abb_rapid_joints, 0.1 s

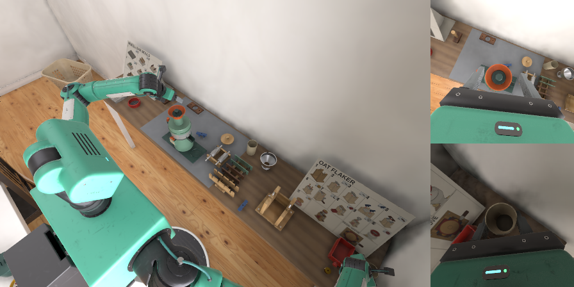R joints 59 68 -93 61 -130 31 70, 617 -772 75, 46 -44 -77, -69 -72 0, 57. L joints 73 67 -61 125 -120 89 64, 574 347 410, 57 11 -82, 20 -98 0, 80. Torso joints 767. Base. Camera 115 -367 1158, 42 40 -81, 67 -74 -1
T_ROB_R: MoveAbsJ [59.2,67.9,-93.2,60.8,-129.9,30.9,69.9], vmax, fine, tool0;
T_ROB_R: g_MoveTo 56.8;
T_ROB_L: MoveAbsJ [73.5,67.1,-61.3,124.9,-120.0,89.5,63.9], vmax, fine, tool0;
T_ROB_L: g_MoveTo 80.3;
Set_torso [767.2];
Set_base [0.0,0.0,0.0];

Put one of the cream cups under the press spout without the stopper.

T_ROB_R: MoveAbsJ [64.2,71.7,-95.1,66.3,-128.0,33.5,66.7], vmax, fine, tool0;
T_ROB_R: g_MoveTo 47.1;
T_ROB_L: MoveAbsJ [73.3,67.3,-61.4,125.0,-120.1,89.3,64.0], vmax, fine, tool0;
Set_torso [768.6];
Set_base [0.1,-0.1,0.0];
